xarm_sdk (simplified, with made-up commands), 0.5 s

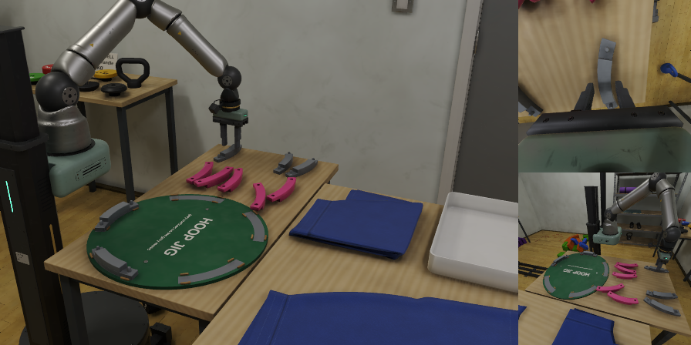R 443 -334 36, 0 0 -100, 6 100 0, 39. Camera -1066 -1135 685, 83 38 -41, 42 -91 0
arm.set_servo_cartesian([442.8, -333.8, 35.8, 179.8, 0.0, 176.6])
arm.set_gripper_position(305)

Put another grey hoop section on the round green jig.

arm.set_servo_cartesian([443.6, -334.5, 10.6, 179.9, 0.0, 176.5])
